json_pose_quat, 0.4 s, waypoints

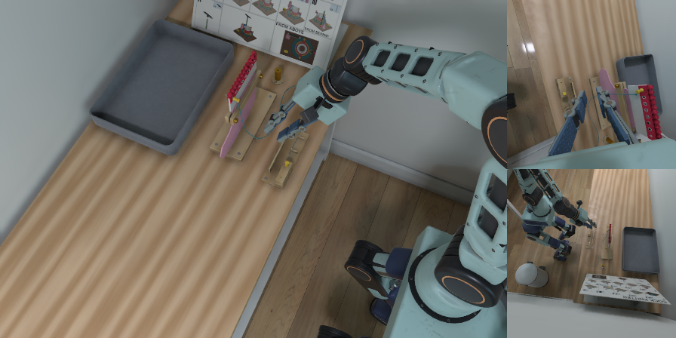R 468 -152 941, 50 22 -84, 85 5 52, 25. Base. Camera 262 346 1825, 22 -39 -89, -90 -44 -3
{"arm": {"position": [0.468, -0.152, 0.941], "rotation": [0.118, 0.641, 0.713, 0.257], "gripper": 0.025}, "base": [0.000, 0.000, 0.000]}

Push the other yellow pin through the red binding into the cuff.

{"arm": {"position": [0.442, -0.146, 0.895], "rotation": [0.016, 0.695, 0.718, 0.033]}}
